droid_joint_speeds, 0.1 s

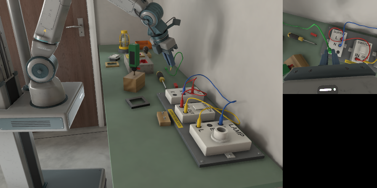R joints -9 17 -22 103 35 45 -62, 607 -16 181, 39 23 -89, 50 -86 -1, 11. Torso joints 465. Base. Camera 463 -960 482, 2 90 -43, 100 -2 -1

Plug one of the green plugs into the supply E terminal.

[0.30, -0.26, 0.12, 0.66, 0.79, -0.73, -0.61, 1.00, 0.000, 0.000, 0.000, 0.00]
